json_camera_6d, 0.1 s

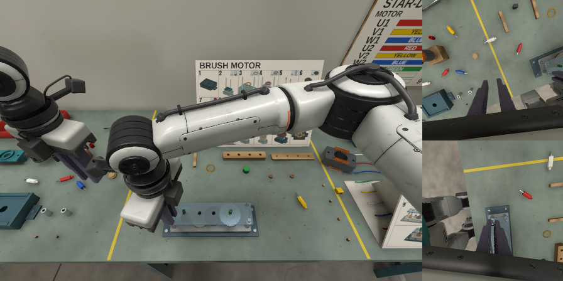R -98 179 428, 0 67 75, 26 -72 64, 8. L -289 83 435, 0 67 74, 97 19 -17, 22. Base. Head 0 48. Camera 530, 0 -67 -74
{"right": {"position": [-0.098, 0.179, 0.428], "rotation": [-0.965, -0.193, 0.176, 0.261, -0.720, 0.643], "gripper": 0.008}, "left": {"position": [-0.289, 0.083, 0.435], "rotation": [0.253, -0.717, 0.650, 0.967, 0.188, -0.169], "gripper": 0.022}, "base": [0.000, 0.000, 0.000], "head": [0.000, 0.839]}

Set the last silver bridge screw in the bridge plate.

{"right": {"position": [-0.098, 0.180, 0.429], "rotation": [-0.965, -0.196, 0.173, 0.261, -0.721, 0.642], "gripper": 0.000}, "left": {"position": [-0.289, 0.083, 0.435], "rotation": [0.253, -0.717, 0.650, 0.967, 0.188, -0.169], "gripper": 0.022}, "base": [0.000, 0.000, 0.000], "head": [-0.001, 0.838]}
